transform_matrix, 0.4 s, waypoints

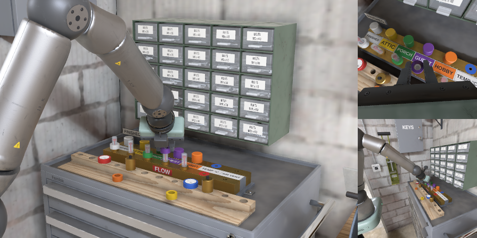R 608 -5 82, 59 32 -74, 48 -88 0, 26. Camera -329 -656 493, 81 52 -28, 54 -84 0
matrix: 0.648 0.479 0.592 0.608 0.355 -0.878 0.321 -0.005 0.673 0.002 -0.739 0.082; gripper: 0.026

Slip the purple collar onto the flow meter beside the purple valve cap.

matrix: 0.650 0.478 0.591 0.608 0.354 -0.879 0.320 -0.005 0.672 0.002 -0.740 0.055; gripper: 0.023
